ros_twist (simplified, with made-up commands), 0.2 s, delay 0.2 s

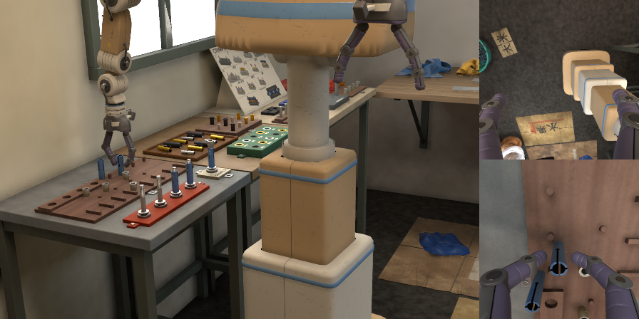R -13 -635 41, 0 0 -100, -8 100 0, 29, tips 0 -23 146, 0 22 146. L 294 284 415, 0 0 -100, 0 -100 0, 126, tips 0 75 146, 0 -74 147. Base. Camera 1383 713 641, -79 -53 -30, -54 84 -3

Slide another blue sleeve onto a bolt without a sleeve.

right_twist: {linear: {x: 0.000, y: 0.000, z: 0.000}, angular: {x: 0.00, y: 0.00, z: 0.00}}
right_gripper: {position: 0.020}
right_thumb: {thumb_x: 0.000, thumb_y: 0.010, thumb_z: 0.000}
right_index: {index_x: 0.000, index_y: -0.010, index_z: 0.000}
left_twist: {linear: {x: 0.000, y: 0.000, z: 0.000}, angular: {x: 0.00, y: 0.00, z: 0.00}}
left_gripper: {position: 0.126}
left_thumb: {thumb_x: 0.000, thumb_y: 0.000, thumb_z: 0.000}
left_index: {index_x: 0.000, index_y: 0.000, index_z: 0.000}
cmd_vel: {linear: {x: 0.000, y: 0.000}, angular: {z: 0.00}}
